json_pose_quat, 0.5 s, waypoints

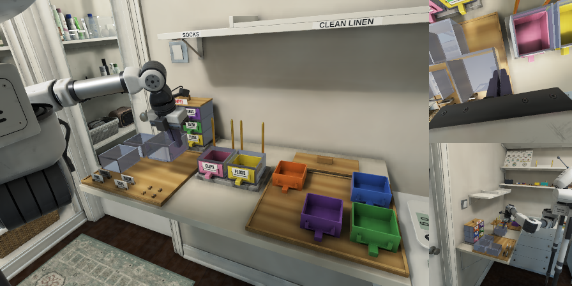R 667 39 137, 26 0 -97, 0 -100 0, 3. Base. Camera 89 -408 456, 80 43 -42, 45 -89 -8
{"arm": {"position": [0.667, 0.039, 0.137], "rotation": [0.001, -0.992, 0.000, -0.130], "gripper": 0.003}, "base": [0.000, 0.000, 0.000]}

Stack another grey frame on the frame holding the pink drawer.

{"arm": {"position": [0.715, -0.072, 0.143], "rotation": [0.001, -0.991, 0.001, -0.131], "gripper": 0.000}}
